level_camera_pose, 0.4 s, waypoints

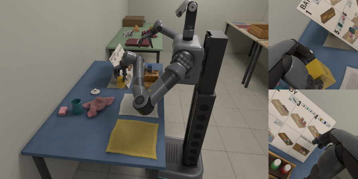R 105 524 1621, 0 100 0, -98 0 20, 96, tips 17 -13 122, 29 106 123, 6 107 125, -18 107 121. L -99 603 1141, -1 100 -1, 72 0 -70, 38, tips 17 -19 123, 26 -73 125, 6 -73 124, -13 -42 57. Base. Camera 789, 0 52 85, 100 1 0
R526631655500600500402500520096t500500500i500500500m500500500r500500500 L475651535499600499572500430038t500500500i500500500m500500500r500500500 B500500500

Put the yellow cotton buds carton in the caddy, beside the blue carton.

L493650560500600499551500414023t501486497i499507499m500506499r500501501
